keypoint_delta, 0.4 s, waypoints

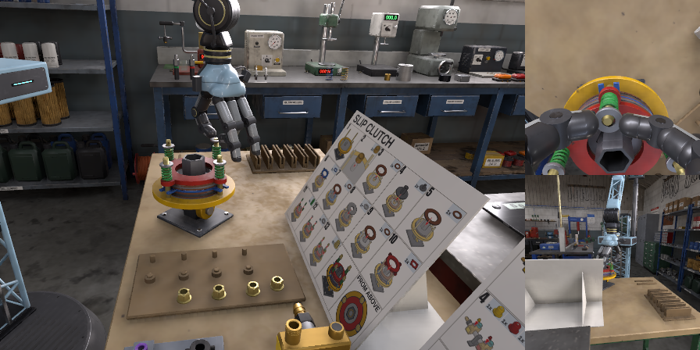R -94 289 832, -1 100 0, 73 1 -69, 18, tips 0 -25 158, 30 95 177, 0 16 160, -30 95 176. Base. Camera 1308, 2 41 91, 100 -4 0

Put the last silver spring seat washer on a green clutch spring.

R500512500510500490490499510t500504497i500500500m500495497r500500500 B500500499
